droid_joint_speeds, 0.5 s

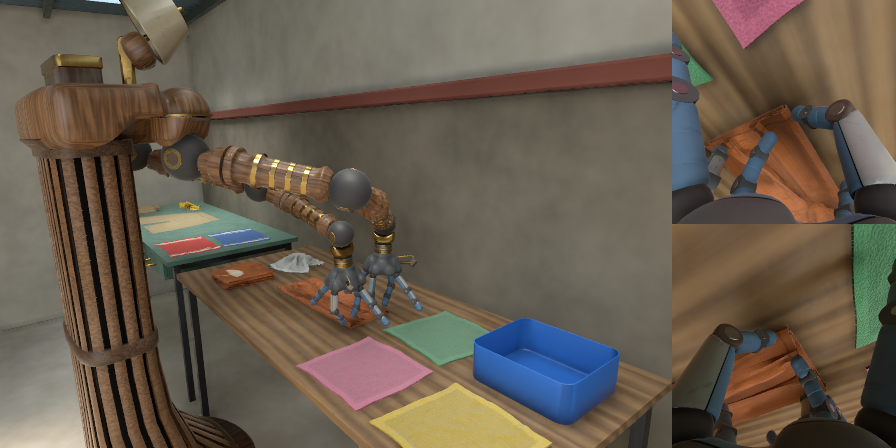R joints 57 80 -113 90 82 -73 -156, 650 -396 40, -10 -2 -99, -97 -22 11, 36, tips 0 -28 179, 146 0 158, 0 28 179, -145 0 159. L joints -29 72 -98 58 74 -75 103, 505 -391 38, 8 2 -100, -97 -22 -8, 36, tips 0 28 179, 143 0 160, 0 -28 179, -146 0 158. Torso joints 381. Base. Camera -379 -1419 649, 62 75 -22, 77 -64 -4

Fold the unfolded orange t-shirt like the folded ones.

[-0.02, 0.00, -0.02, -0.02, 0.01, 0.02, 0.01, 0.82, 0.000, 0.000, 0.000, 0.000, 0.000, 0.000, 0.000, 0.000, 0.000, 0.000, 0.000, 0.000, 0.01, -0.01, 0.00, -0.01, -0.01, 0.01, -0.01, 0.81, 0.000, 0.000, 0.000, 0.000, 0.000, 0.000, 0.000, 0.000, 0.000, 0.000, 0.000, 0.000, 0.000, 0.000, 0.000, 0.000]
